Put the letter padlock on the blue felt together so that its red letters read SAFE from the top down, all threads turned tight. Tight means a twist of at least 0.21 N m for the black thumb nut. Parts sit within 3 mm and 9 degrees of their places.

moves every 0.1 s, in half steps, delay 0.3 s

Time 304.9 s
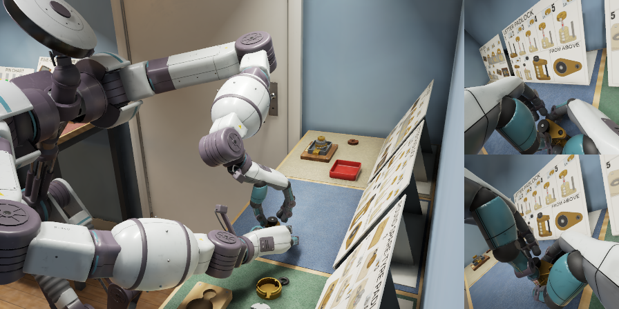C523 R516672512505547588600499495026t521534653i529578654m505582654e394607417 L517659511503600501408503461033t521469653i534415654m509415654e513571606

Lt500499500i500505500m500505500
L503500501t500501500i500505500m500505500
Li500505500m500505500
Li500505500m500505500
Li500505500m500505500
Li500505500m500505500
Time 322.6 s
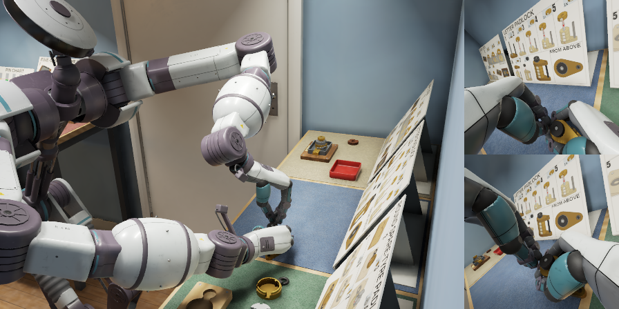C523 R516671512505546588600499495000t522551650i530564652m507561649e394607417 L519658511503600501408503461001t522453652i534431654m509431653e514571607

Lm500494500
hold
hold
hold
Lt500499500i500501500
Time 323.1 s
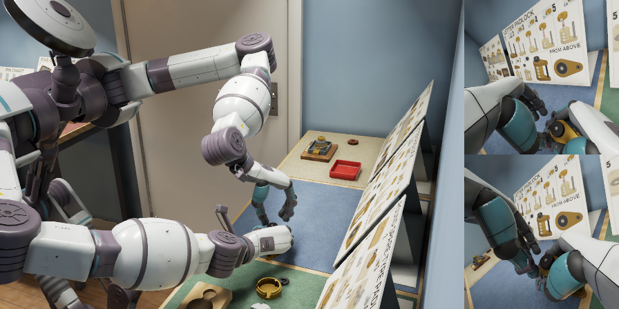C523 R516671512505546588600499495000t522551650i530564652m507561649e394607417 L519658511503600501408503461036t521470653i534414655m509414654e514571607

Lt500496500i500502500m500502500
L503500501t500499500m500501500
Lt500497500i500502500m500502500
Lt500501500i500500499m501500500
Li500499500m501500500
L500500500i500499500m500499500
hold
Lm499500500
L500502500500498500500e498494492
Lt500499500i500501500m500502500
Lt500496500i500505500m500505500
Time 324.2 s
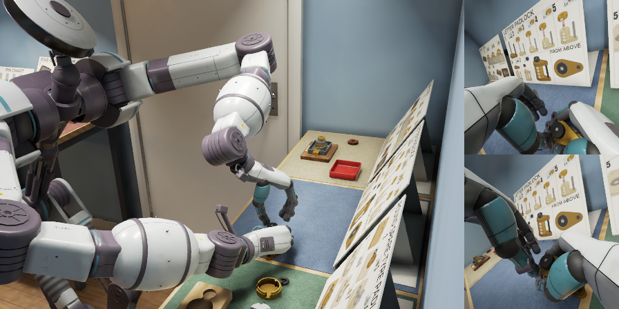C523 R516671512505546588600499495000t522551650i530564652m507561649e394607417 L519658511503600501408503461033t521469653i534415655m509415654e514572608

hold
Lt500496500i500505500m500505500
Lt500497500i500505500m500505500
Lt500497500i500505500m500505500
Lt500497500i500505500m500505500
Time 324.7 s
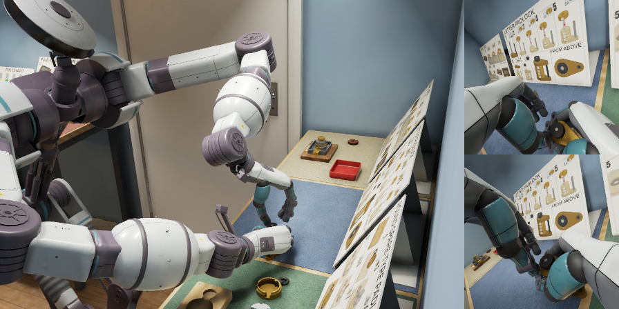C523 R516671512505546588600499495000t522551650i530564652m507561649e394607417 L519659511503600501408503460025t522465653i534419655m509420654e513571607

Rt506520492 Lt500496500i500505500m500505500
Lt500496500i500505500m500505500
Lt500496500i500505500m500505500
Lt500496500i500505500m500505500
Lt500496500i500506500m500505500
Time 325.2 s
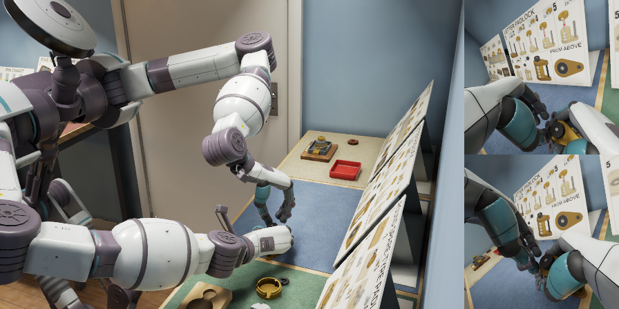C523 R516671512505546589600499495000t522551650i530564652m507560649e394607417 L519659511503600501408503460013t522461653i534427655m509427655e513571607

Lt499496500i500505500m500505500
Lt499496500
Lt500496500
Lt500495500
Lt500495500
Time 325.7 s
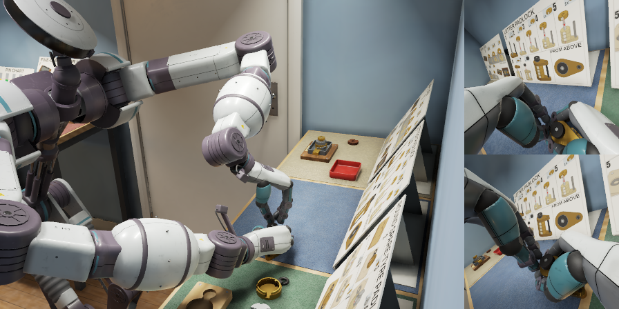C523 R516671512505546589600499495000t522551650i530564652m507560649e394607417 L519659511503600501408503460000t521454653i534435655m509435655e513571607

Lt501494498i499504498m500503498
Lt502484494i498509497m499508496
Li498508497
Lt501489496i499506498m499505497
Lt500496499i499502499m500501499
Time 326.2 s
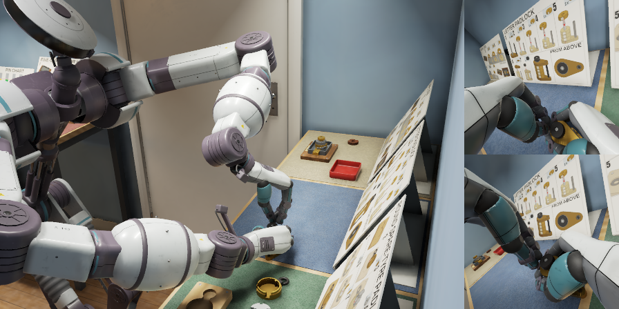C523 R516671512505546589600499495000t522551650i530564652m507560649e394607417 L519659511503600501408503460000t521448652i534438654m508438653e513571607

Lt500499500i500500499m501500500
Lt500500499i500499500m500500501
Lt500499499
Li499501500m500501500
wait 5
Lt500499500i501500500m500499499
Lt499507501i501491501m500491500
Lt499516501i501483501m500486500
Lt500520501i500482501m500479501
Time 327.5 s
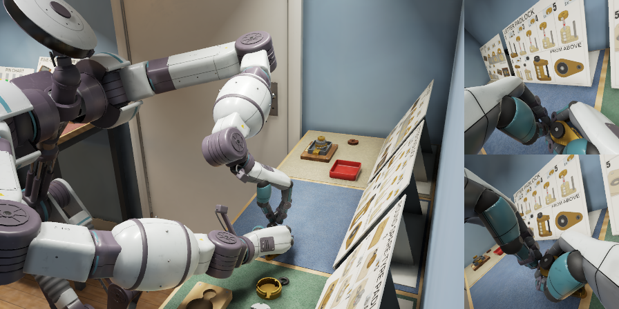C523 R516671512505546589600499495000t522551650i530564652m507560649e394607417 L519659511503600501408503460000t521450652i534436655m509436654e513571607

Lt501514500i500485499
hold
hold
hold
hold
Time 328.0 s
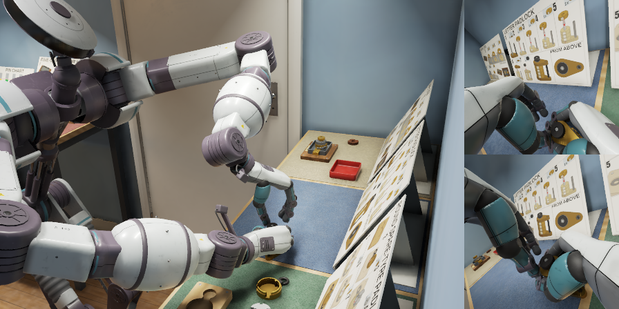C523 R516671512505546589600499495000t522551650i530564652m507560649e394607417 L519659511503600501408503460035t521469653i534414654m509414655e513571607

hold
Lt500499500i500502500m500501499
L503500501t500496499i499500500m500502499
Lt500499500m500501500
L503500501i500499500
Lt500497500i500502500m500501500
Lt500492499i500504500m500503499
Lt500501500i500501500m499500500
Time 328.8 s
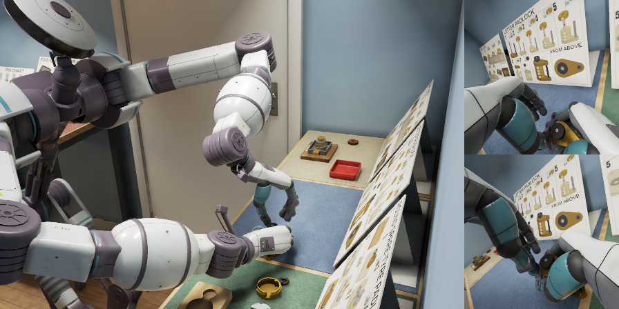C523 R516671512505546589600499495000t522551650i530564652m507560649e394607417 L520659511503600501408503460033t522468653i534414654m509415655e513571607

Lm500499500
L500500500502500499500t500501501i500501501m500502501
Lt500497500i500504500m500504500
L499498498m500505500
Lt500495500i500506500m500505500
Lm500505500
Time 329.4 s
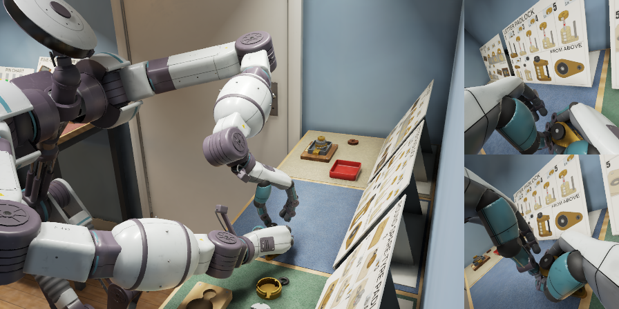C523 R516671512505546589600499495000t522551650i530564652m507560649e394607417 L520659511503600502408504460029t522467653i533416655m509417655e513571607

Li500505500m500505500
Lt500496500i500506500m500505500
Lt500496500i500506500m500505500
Lt500496500i500505500m500505500
Lt499496500i500506500m500505500
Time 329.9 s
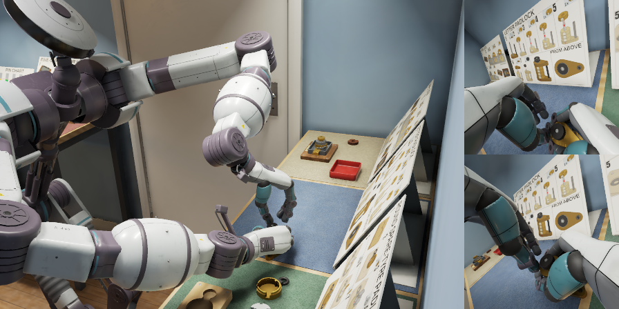C523 R516671512505546589600499495000t522551650i530564652m507560649e394607417 L520658511503600502408504460016t522461653i533424655m509425655e513571607

Rt506520493i499481491 Lt499496500i500506500m500505500
Lt500496500i500506500m500505500
Lt500495500
Rt507521492i502482492 Lt500495500
Rt507522491m499500501 Lt500495500
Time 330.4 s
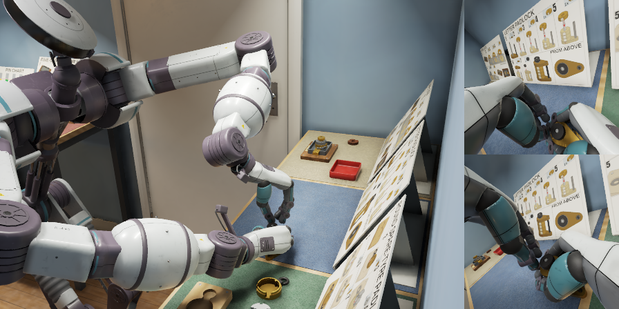C523 R516671512505546589600499495000t522550651i527564652m507560649e394607417 L520658511503600502408504460000t521454653i534434655m509433655e513571607

Lt501494498i499504498m500504498
Lt501488495i498507497m499507496
Rt507521492m500498499 Lt501486494i498507497m499507496
hold
Lt501495498i500503499m500502499
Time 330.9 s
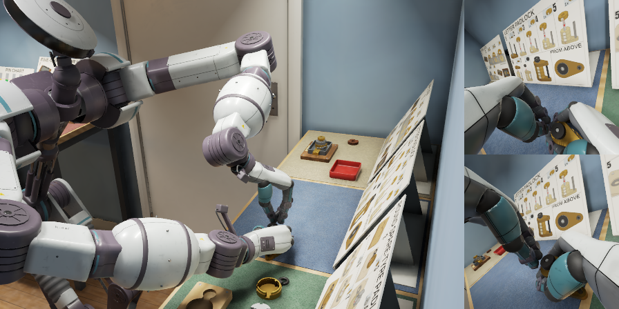C523 R516671512505546588600499495000t521550651i526564652m506560650e394607417 L520658511503600502408504460000t522449653i533436654m509436654e513571607

Lt501500500i501500500m500500501
Lt500501500i501498500m500498501
Lt500508501i502490501m501490501
Lt500517501i501483501m501480502
Rt506521492m501497498 Lt500520501i500481500m500482500
Li499486499m500486499
Lm500494499
Ri503481491m500499500 Li499497500
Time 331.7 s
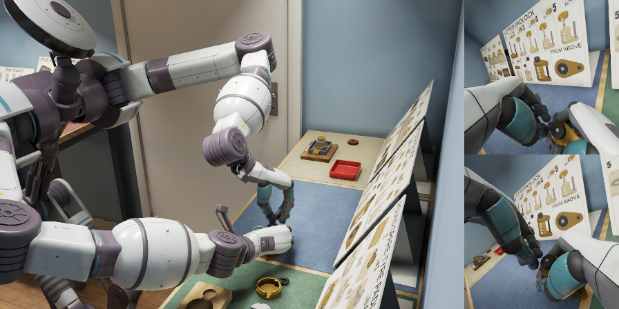C523 R516671512505546588600499495000t521550651i526564652m506560650e394607417 L520658511503600502408504460015t521460653i535424655m509423655e513571607

hold
hold
Rt505521492m500497498
Lt500498500
L501500502i500502500m500501500
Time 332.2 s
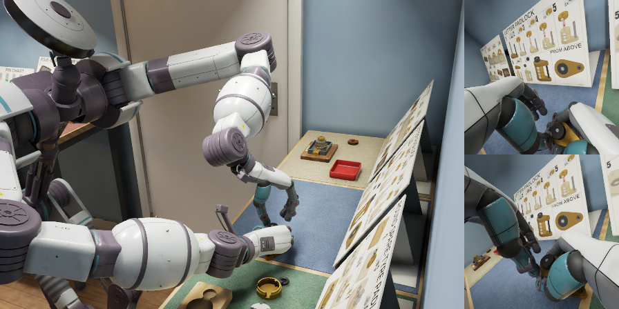C523 R516671512505546588600499495000t522550651i529564652m507560650e394607417 L520658511503600502408504460036t521470653i534414654m509414654e513571607

L504500502
hold
hold
Ri500482492m500496498
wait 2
L499502498
Lt500496500i500502500m500503500
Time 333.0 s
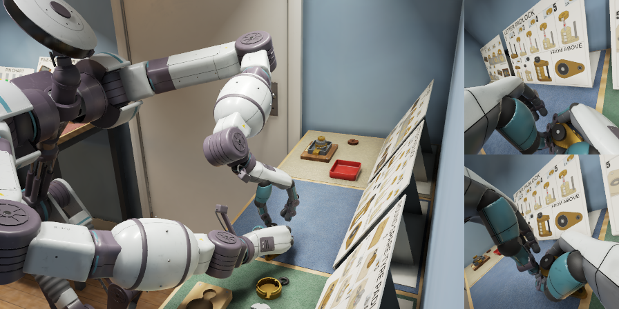C523 R516671512505546589600499495000t521550651i528564652m507560649e394607417 L520658512503600502408504460033t521469653i534416654m509415654e513571607

Lt500495500i500504500m500505500
Lt500495500i500504500
Lt500495500i500504500m500505500
Lt500495500i500504500m500505500
Lt500495500i500504500m500505500
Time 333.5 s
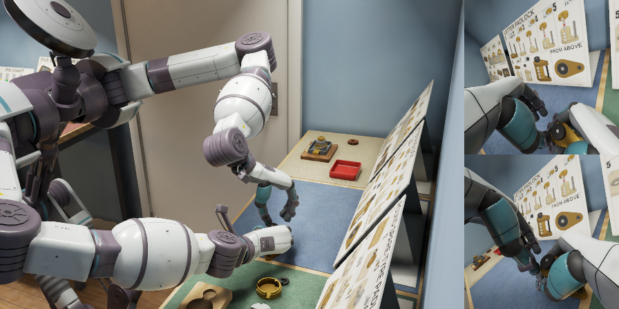C523 R516671512505546588600499495000t521550651i527564652m507560649e394607417 L520659511503600502408504460026t522465653i534418654m509418654e513571607

Rt504520492m500495497 Lt500495500i500505500m500505500
Lt500495500i500505500m500505500
Lt500495500i500505500m500505500
Lt499495500i500505500m500505500
Lt499495500i500505500m500505500
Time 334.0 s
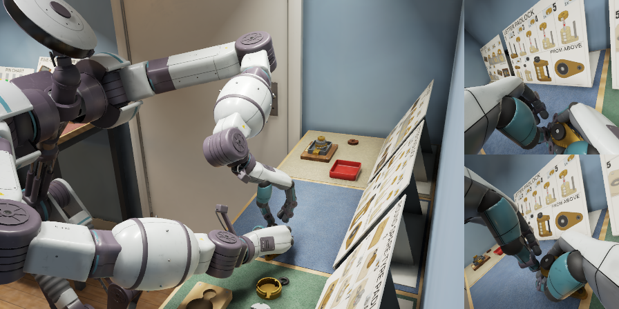C523 R516671512505546588600499495000t521550651i527564652m506559649e394607417 L520659511503600502408504460010t522457654i534426655m509426654e513571607

Lt500495500i500505500m500505500
Lt500496500i500505500m500505500
Lt500496498i500502499m500502499
Lt501487495i499506497m499506497
Lt502478492i498510496m499510495
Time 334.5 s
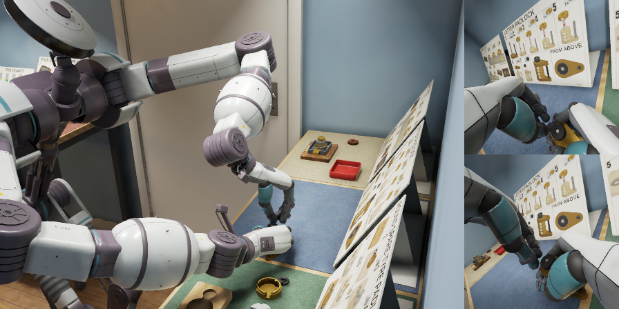C523 R516671512505546588600499495000t521550651i527564652m506559649e394607417 L520659511503600502408504460000t521450654i534432655m509433655e513571607

Lt502481493i498509497m499509496
Lt501490497i499505499m500505498
Lt500498500i499501500m500502500
Lt501500500i499500500m499500500
Lt500500499i500499500
Rt504520493i502482492m501494496 Li501500500
Lt501498499i500501500m500501500
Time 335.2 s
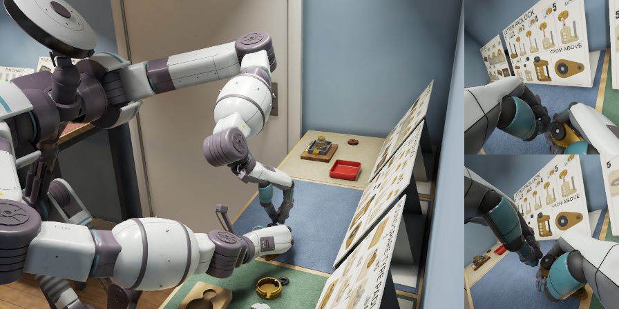C523 R516671512505546588600499495000t521550651i527564652m506559649e394607417 L520659511503600502408504460000t522447653i533435654m509435655e513571607

Li500502500m500501500
Rt502522491i503480491m499500501
Lt500497499i499502499m500502499
hold
Rt503521492i501482492m500496497
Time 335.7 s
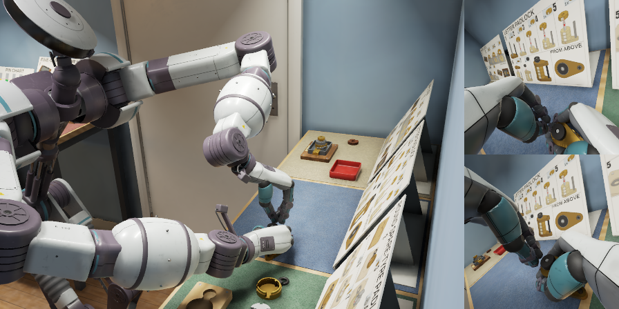C523 R516671512505546588600499495000t521550651i527564652m507560649e394607417 L520659511503600502408504460000t522448653i534435655m508435654e513571607

hold
hold
L500488504t501498500i500501500m501500500
L501476506t500506501i500494501m501493501
L500468504497500499500t500516501i500492500m500487501
L500468500498502501500t500518500i502483500m500483500
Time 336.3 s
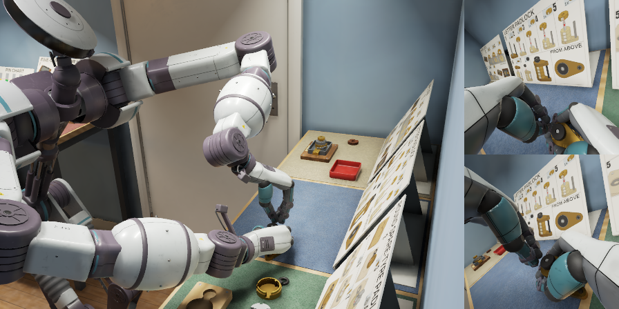C523 R516671512505546588600499495000t521550651i527564652m506559649e394607417 L520659512503600502408504460000t522448652i533435654m508436654e513570607

R500498500 L498476497500514500500t500516500i500485500m500486500
R502494503 L497486495500524500500e497486518
R503492512 L496494498500530500500m500496500e496484525
R504492519m501495497 L497496499500532500500
R505492525 L497500502500530500500
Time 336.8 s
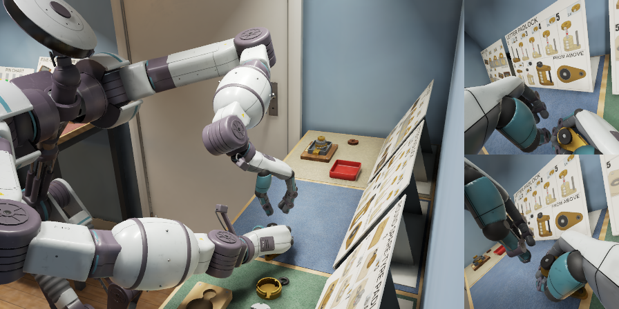C523 R516671513505546589600499495000t520550651i527564652m506559649e394607417 L520651511504600501405504469030t522468653i534417655m509417655e513567612

R507494528 L497498502498530501500
R506496526 L496500500498532501500
R506498522 L496498500498528501500
R504500514 L497498499498518501500
R501502509 L500498500
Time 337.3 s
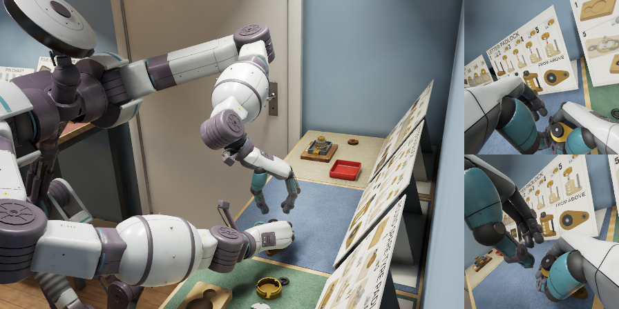C523 R518671519505546589600499495000t520550651i527564652m507559649e398608419 L519651511503600500400503498033t522469653i533415655m509415655e512566620

R499502503
R498502501t503516495i501487495
Rt501505498i501496498m500499499
Rt499500500i500500499m500501500
Rt500499500i500501500
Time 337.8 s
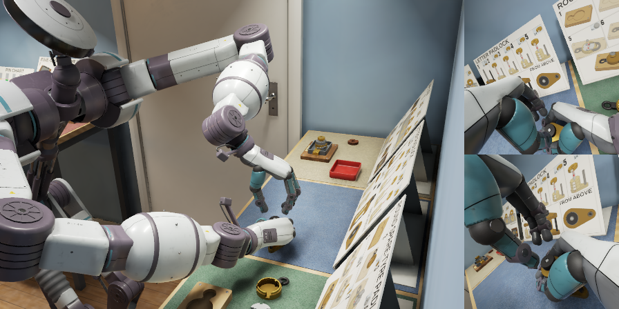C523 R518671521505546589600499495000t520550651i527564652m507559648e399608420 L519651511503600499400503506033t522469653i533415655m509415655e512567623

Rm500501500
Rt500499500i499500500m500501500
Rt499497500i499502500m500503501
Rt499491500i500509500m500511502
Rt500486502i501516501m500515504
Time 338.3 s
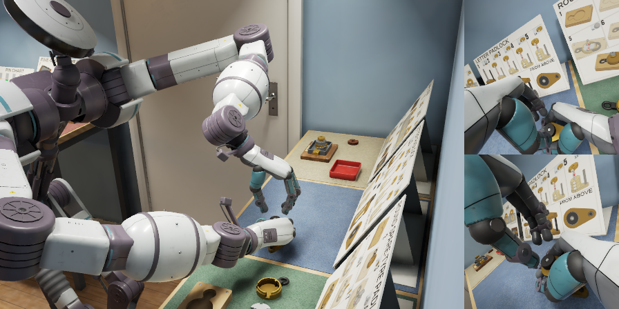C523 R518671521505546589600499495000t521548651i528567653m507560649e399608420 L519651511503600499400503506033t522469653i533415655m509415655e512567623

Rt501484502i502521501m499520504
R500500500t501485501i502522500m499518503
Rt500487501i502513501m499516502
Rt500487500i501507501m499514501
Rt500489500i501504500m500512500
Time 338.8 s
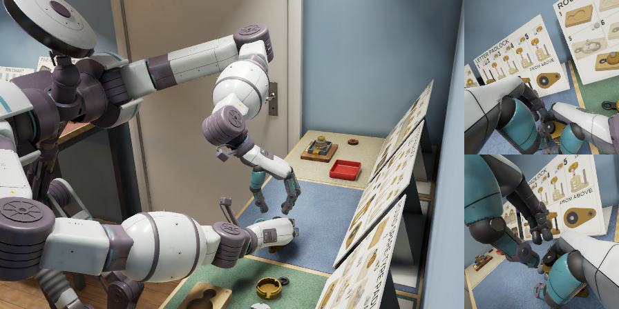C523 R518671521505546589600499495029t521533653i528586654m507580653e399608420 L519651511503600499400503506033t522469653i533415655m509415655e512567623

Rt500493500i500503500
hold
hold
hold
hold
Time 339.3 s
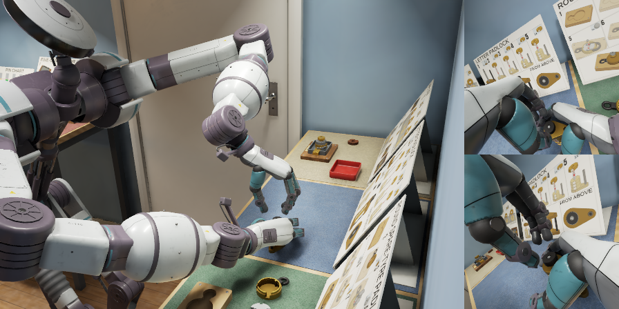C523 R518671521505546589600499495062t521517653i530599654m506599654e399608420 L519651511503600499400503506033t522469653i533415655m509415655e512567623

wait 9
R501500495500506500500
R503500489500514500500
R503500482500522500500
R501500478500528500500t501502500i500498500m500499500
R498500473500534500500t501505500i500499500m500500501
R495500473500536500500t501509499i500496500m500499500e457540486
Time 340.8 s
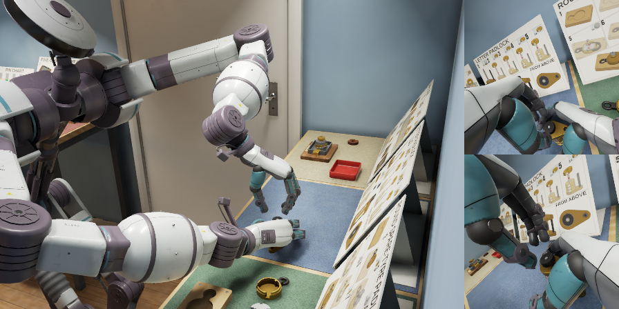C523 R519671519513546588599499486063t521516653i530599654m506599654e397609419 L519651511503600499400503506033t522469653i533415655m509415655e512567623

R492502475500534500500t500503500i500497500m500498500e456550489
R491502477500532500500t500502500e463546492
R493502484502526499500t500511498i500492499m500495499e475538496
R494500494502520499500t500502500i500497500m500498500e484530500 Le498492497
R497500499500512500500m500496500e492518502
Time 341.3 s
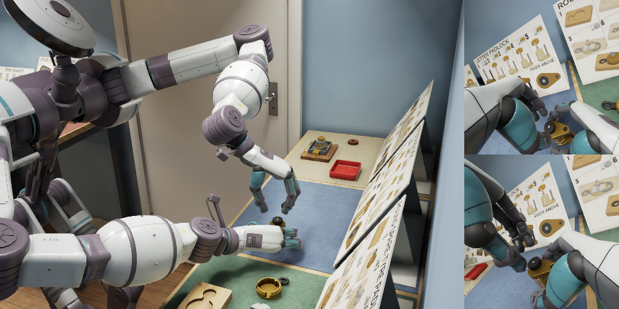C523 R519671512539547579590499456054t522522653i530595655m506598654e387618415 L519651511503600499400503506033t522469653i533415655m509415655e512567623

Rt500506500i500495500m500497500
Rt500497500i500501500m500498500
Rt500499500i500499500
Rt500500501i500498500m500497500
Ri500496500m500496500
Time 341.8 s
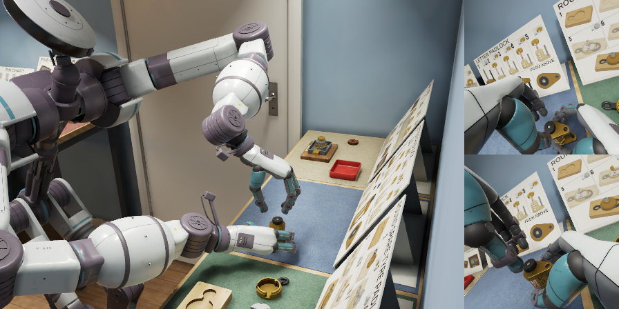C523 R519671511547546575585499448041t522529653i530589654m506593654e384622415 L519650511503600499400503506033t522469653i533415655m509415655e512566623

Rt500504500i500496500
Rt500505500i500496501m500496501
Rt499505500i500496501m500496501
Rt500499500i501500500m500496500
Rm499494500
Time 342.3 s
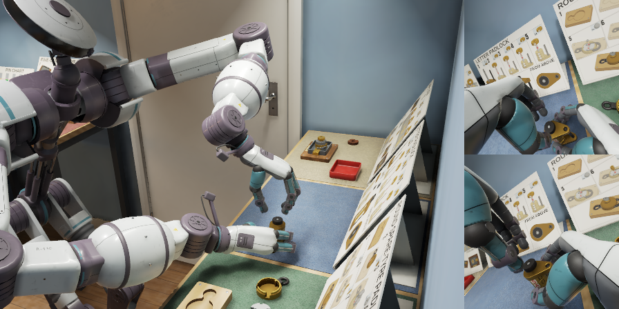C523 R519671511547546575585499448036t522530653i530586655m506588655e384622415 L519650511503600499400503506033t522469653i533415655m509415655e512566623

Ri500501499
Rt500502500i500498500m500500499
Rt501515497i499490498m500497498
Rt502527493i499482496m501493497
Rt503534489i499478493m500489496
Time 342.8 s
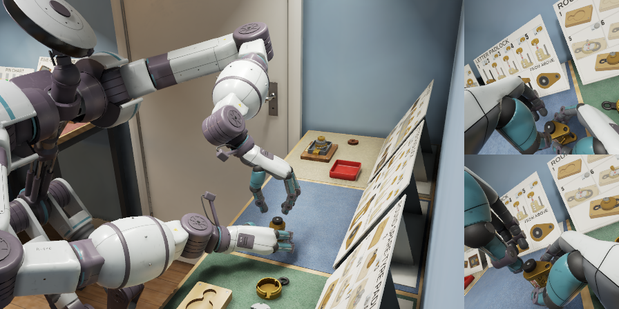C523 R519671510547546575585499448035t521529653i530586655m505584655e384622415 L519651511503600499400503506033t522469653i533415655m509415655e512566623

Ri500478493
Rt505532489i500477493m500488496
Rm501488496
hold
hold
L505506497500502500500
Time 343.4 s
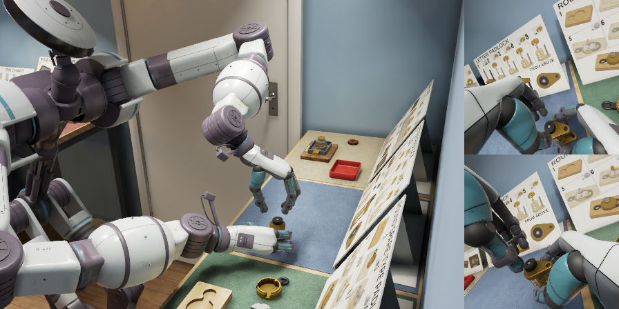C523 R519671511547546575585499448029t520533653i531582655m506583654e384622415 L519651511503600499400503506033t522469653i533415655m509415655e512566623

L511512496500504500500
L511518496
L505522497
L500524500
L498524501
L500518500
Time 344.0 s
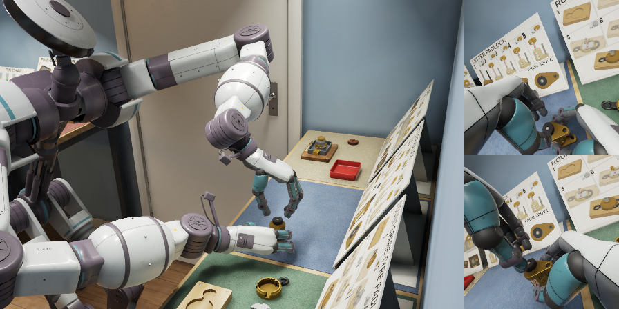C523 R519671511547546575585499448029t520533653i531582655m506583654e384622415 L520654510503600499400503507033t522469653i533415655m509415655e513568623

L502512499
Rt506532489 L500508500
hold
L500502500
hold
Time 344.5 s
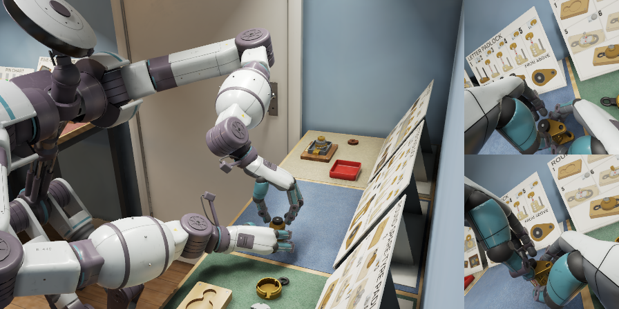C523 R519671511547546575585499448029t521533653i531582655m506583654e384622415 L520658510503600499400503507033t522469653i533415655m509415655e513571622

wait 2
Lt500495500i500504500m500504500
Lt500494500i500506500m500505500
Lt500494500i500506500m500505500
Lt500495500i500506500m500506500
Lt499501500i500506500m500505500
Li500501500m500506500
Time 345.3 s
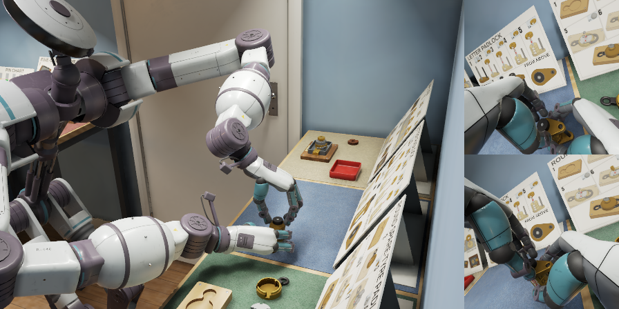C523 R519671511547546575585499448029t521533653i531583655m506583654e384622415 L520659510503600499400503507023t522464653i533421655m509420655e513571622

Rt507532489 Lt500493498i500504498m500503498
Lt502479495i499508497m499506497
Lt502474492i498511496m499508495
Lt502477493m499509496
Li498512496m500510496
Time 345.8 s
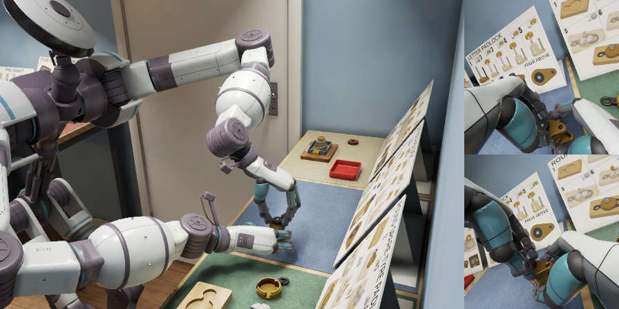C523 R519671511547546575585498448029t521533653i531583655m506583654e384622415 L520659510503600499400503507019t522464653i534424655m509424655e513571622

Lt503478493i498513496m500511496
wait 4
L500500500500514500500
L502500499502526499500e497496527
L501500502500532500500t502475492i498514496m499511495
L500500500500532500500t502472490i497515495m499512495
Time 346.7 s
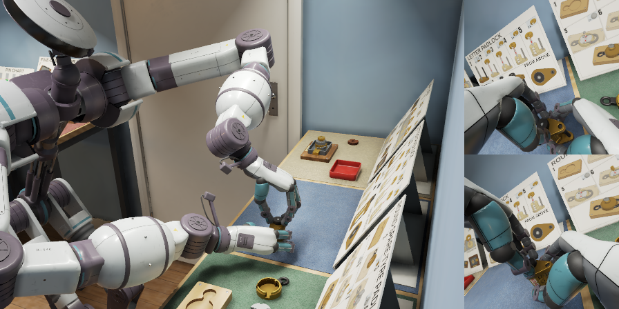C523 R519671511547546575585498448029t522533653i531583655m506583654e384622415 L520659510503600499400503509017t522461653i534424655m509424654e513571623

L500500500500532500500t501469488i497517494m499513494e496500540
Ri498477492m500490497 L500500500498532501500
L500500500498524501500t498470488i497518493
L500500500497516499500t497471489
L500500500499512498500
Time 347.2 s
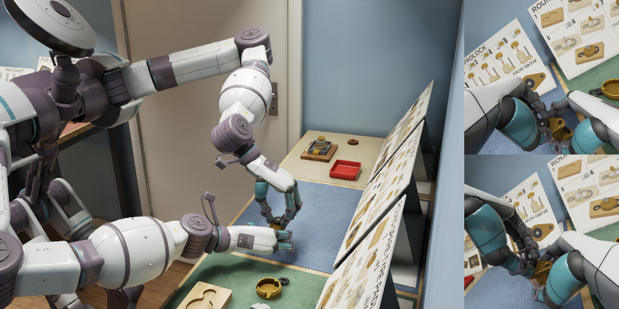C523 R519671510547546575585498448029t523533653i531583655m506582654e384622415 L521659510503600499407503537016t526461653i534423655m509426654e512571632

L500500500500512500500
L500500500500512500500t495471489m500512495e497496511
L500500500500512500500
L500500500500512500500
L499500498498512501500t493471489m500511495
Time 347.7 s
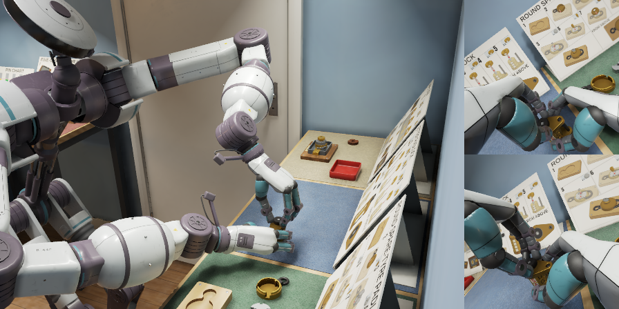C523 R519671510547546575585498447029t523533653i530583655m505582654e384622415 L521659510503600498413503549015t527460653i534422655m508426654e511571636

L499500498498512501500
L499500498500512500500
Rt504533489m501491497 L499500498500512500500
L499500498500514500500t491471489
L497500499499514498500
